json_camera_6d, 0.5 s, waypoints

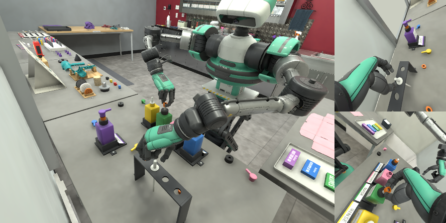R -6 -40 762, -8 85 53, 68 43 -60, 14, tips 15 30 125, 23 58 126, 7 58 125, -10 43 56, -22 42 51. L -35 131 483, -16 83 54, 98 21 -3, 31, tips 15 -24 125, 24 -70 125, 6 -70 125, -10 -40 66, -22 -39 59. Base. Camera 561, 8 -84 -53
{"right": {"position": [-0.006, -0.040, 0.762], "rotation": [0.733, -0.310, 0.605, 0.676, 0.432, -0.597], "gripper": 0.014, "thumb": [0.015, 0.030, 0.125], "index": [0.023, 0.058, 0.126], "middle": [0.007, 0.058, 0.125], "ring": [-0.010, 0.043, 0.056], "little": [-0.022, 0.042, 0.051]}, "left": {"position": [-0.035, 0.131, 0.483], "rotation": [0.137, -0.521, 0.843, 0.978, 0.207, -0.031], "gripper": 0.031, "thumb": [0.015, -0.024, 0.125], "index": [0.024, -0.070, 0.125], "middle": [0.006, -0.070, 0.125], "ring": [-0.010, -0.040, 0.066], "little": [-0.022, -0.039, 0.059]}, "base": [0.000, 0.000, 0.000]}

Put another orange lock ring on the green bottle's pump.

{"right": {"position": [-0.007, -0.029, 0.769], "rotation": [0.733, -0.309, 0.605, 0.675, 0.432, -0.598], "gripper": 0.000, "thumb": [0.015, 0.038, 0.122], "index": [0.023, 0.054, 0.125], "middle": [0.006, 0.053, 0.123], "ring": [-0.010, 0.042, 0.056], "little": [-0.022, 0.042, 0.051]}, "left": {"position": [-0.035, 0.131, 0.483], "rotation": [0.137, -0.521, 0.843, 0.978, 0.207, -0.031], "gripper": 0.031, "thumb": [0.015, -0.024, 0.125], "index": [0.024, -0.069, 0.126], "middle": [0.007, -0.070, 0.125], "ring": [-0.010, -0.040, 0.066], "little": [-0.021, -0.039, 0.059]}, "base": [0.000, 0.000, 0.000]}
